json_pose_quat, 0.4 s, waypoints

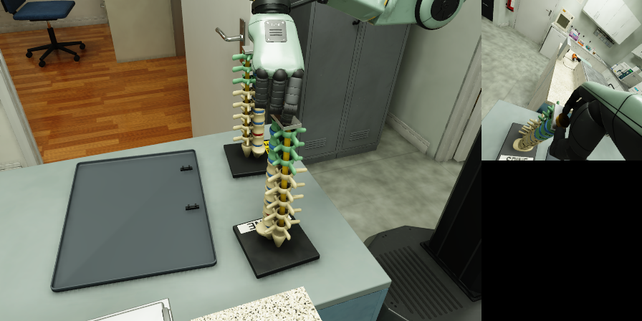R 713 70 340, 1 0 -100, 29 96 0, 18, tips 22 30 129, 23 82 130, 8 52 90, -13 48 79. Base. Camera 974 610 686, -26 -75 -60, -95 32 0
{"arm": {"position": [0.713, 0.070, 0.340], "rotation": [0.003, 0.146, 0.989, 0.000], "gripper": 0.018, "thumb": [0.022, 0.030, 0.129], "index": [0.023, 0.082, 0.130], "middle": [0.008, 0.052, 0.090], "ring": [-0.013, 0.048, 0.079]}, "base": [0.000, 0.000, 0.000]}

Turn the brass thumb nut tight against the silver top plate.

{"arm": {"position": [0.713, 0.072, 0.341], "rotation": [0.002, -0.101, 0.995, 0.001], "thumb": [0.022, 0.030, 0.128]}}
